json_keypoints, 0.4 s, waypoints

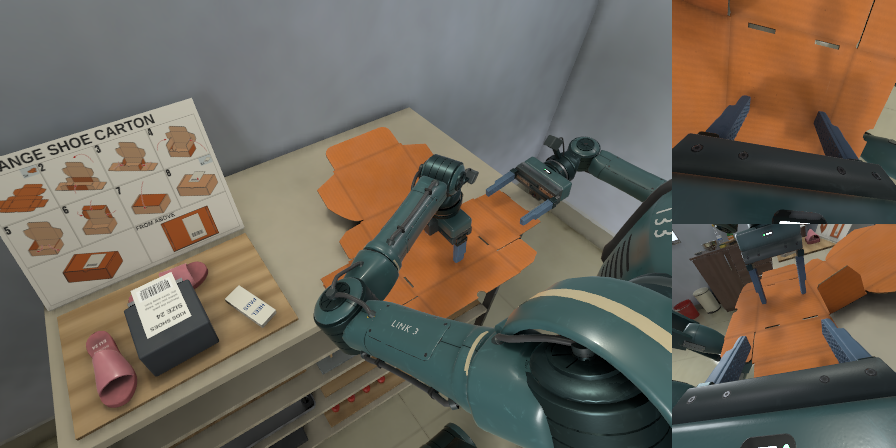R 423 -182 48, 4 96 -27, 100 -4 0, 94. L 431 -11 22, 0 -20 -98, -100 2 -1, 85. Base. Camera 48 449 696, 60 -32 -73, -51 -86 -4
{"right": {"points": [418.2, -297.7, 80.7, 365.9, -180.1, 47.8, 479.7, -184.6, 48.1]}, "left": {"points": [431.4, 12.8, 140.0, 379.2, -10.1, 22.1, 483.8, -12.3, 22.7]}, "base": [0.0, 0.0, 0.000]}

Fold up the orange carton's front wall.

{"right": {"points": [322.8, -320.1, 60.1, 273.3, -197.1, 39.6, 393.0, -207.7, 39.2]}, "left": {"points": [453.6, 17.4, 136.5, 423.8, -6.5, 18.9, 483.9, -6.8, 19.1]}, "base": [-0.1, 0.0, 0.000]}
